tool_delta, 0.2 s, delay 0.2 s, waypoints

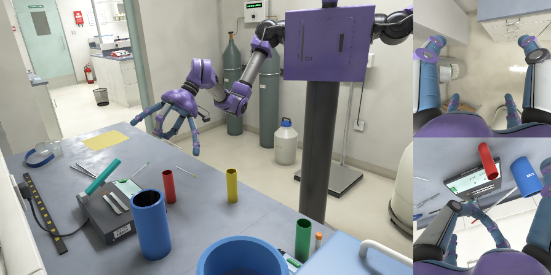R -186 370 865, -56 68 -47, -21 -67 -72, 0, tips 0 -8 163, 140 0 161, 0 8 163, -121 0 175. L 710 157 757, -5 83 -56, -100 0 10, 195, tips 0 110 179, 110 0 179, 0 -110 179, -110 0 179. Camera 587, -3 40 91, 100 8 0

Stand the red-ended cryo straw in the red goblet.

R507544511495495450501t500503497i500500500m500495497r499500499 L500500500500500500500
